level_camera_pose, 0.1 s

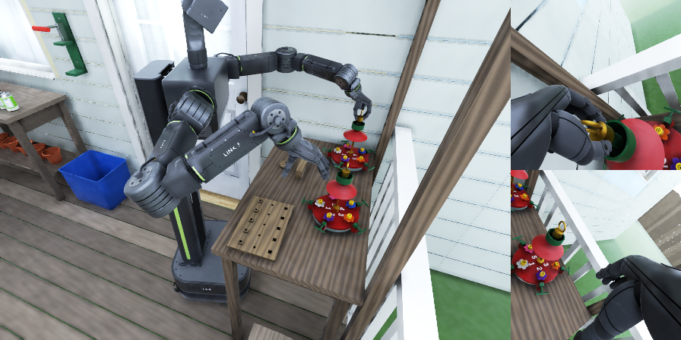R 124 434 532, 0 100 0, 100 0 10, 81, tips 13 -10 103, 18 89 104, 3 90 105, -11 90 102, -24 88 86. L 447 530 1030, 0 100 -2, -99 0 -15, 18, tips 13 -25 104, 20 -56 106, 5 -55 105, -8 -35 47, -18 -35 42. Base. Camera 774, 0 62 78, 100 0 0
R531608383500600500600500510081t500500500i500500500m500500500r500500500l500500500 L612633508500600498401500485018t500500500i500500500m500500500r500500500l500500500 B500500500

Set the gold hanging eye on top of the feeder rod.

R531608383499600500600501510081 L612634508500600498401500485004t501487497i499508498m500505498
